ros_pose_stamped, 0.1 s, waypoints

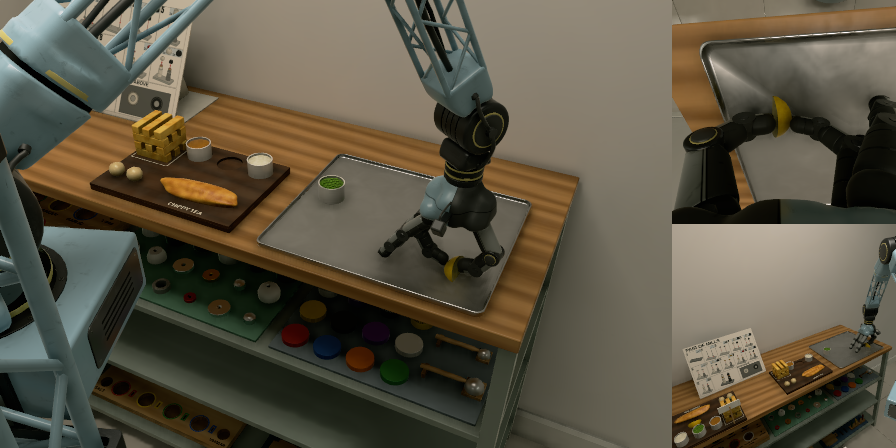R 477 -519 874, 0 -1 -100, 45 89 -1, 17, tips 0 -22 157, 30 113 166, 0 17 159, -30 113 166. Camera -404 -405 1600, 80 8 -60, 10 -99 1
pose: {position: {x: 0.4766, y: -0.5190, z: 0.8737}, orientation: {x: 0.232, y: 0.973, z: -0.005, w: 0.000}}
gripper: {position: 0.0166}
thumb: {thumb_x: 0.0000, thumb_y: -0.0225, thumb_z: 0.1573}
index: {index_x: 0.0303, index_y: 0.1131, index_z: 0.1661}
middle: {middle_x: 0.0000, middle_y: 0.0175, middle_z: 0.1593}
ring: {ring_x: -0.0303, ring_y: 0.1135, ring_z: 0.1663}

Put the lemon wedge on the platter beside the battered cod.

pose: {position: {x: 0.4766, y: -0.5192, z: 0.8779}, orientation: {x: 0.233, y: 0.972, z: -0.010, w: -0.002}}
gripper: {position: 0.0016}
thumb: {thumb_x: 0.0000, thumb_y: -0.0185, thumb_z: 0.1563}
index: {index_x: 0.0303, index_y: 0.1051, index_z: 0.1711}
middle: {middle_x: 0.0000, middle_y: 0.0125, middle_z: 0.1573}
ring: {ring_x: -0.0303, ring_y: 0.1066, ring_z: 0.1707}
